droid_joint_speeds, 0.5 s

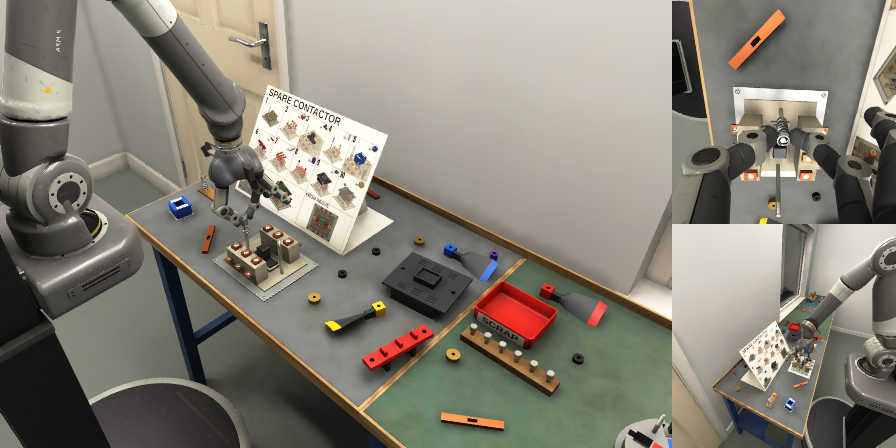R joints -11 15 -18 138 3 29 -21, 419 -36 111, 5 0 -100, 100 -4 5, 11, tips 0 -19 176, 30 95 176, 0 15 178, -30 106 172. Torso joints 717. Base. Camera -163 -877 831, 58 55 -60, 68 -74 -1

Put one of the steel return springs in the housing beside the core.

[0.14, 0.23, 0.15, 0.01, 0.25, -0.27, -0.10, 1.00, 0.000, 0.000, 0.000, 0.000, 0.000, 0.000, 0.000, 0.000, 0.000, 0.000, 0.000, 0.000, 0.000, 0.000, 0.000, 0.000]
